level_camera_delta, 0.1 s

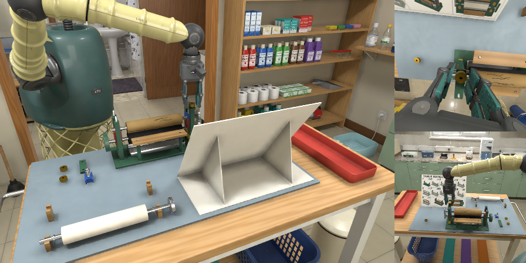R -18 374 966, 0 100 -1, -98 0 -20, 33. Base. Camera 1439, 0 46 89, 100 0 0

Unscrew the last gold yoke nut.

R500500499500557500500 B500500500
